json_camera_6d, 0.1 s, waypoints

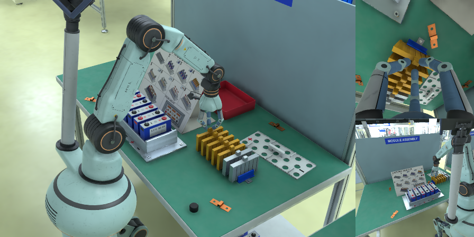R 132 27 1812, 0 83 56, 84 -31 45, 22, tips 0 -19 147, 16 9 146, -16 10 146. Base. Camera 1153, 0 -83 -56
{"arm": {"position": [0.132, 0.027, 1.812], "rotation": [-0.544, -0.467, 0.697, 0.839, -0.306, 0.450], "gripper": 0.022, "thumb": [0.000, -0.019, 0.147], "index": [0.016, 0.009, 0.146], "middle": [-0.016, 0.010, 0.146]}, "base": [0.000, 0.000, 0.000]}

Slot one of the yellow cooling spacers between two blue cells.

{"arm": {"position": [0.132, 0.037, 1.818], "rotation": [-0.550, -0.464, 0.694, 0.835, -0.311, 0.454], "gripper": 0.016, "thumb": [0.000, -0.015, 0.145], "index": [0.012, 0.006, 0.144], "middle": [-0.012, 0.007, 0.144]}, "base": [0.000, 0.000, 0.000]}
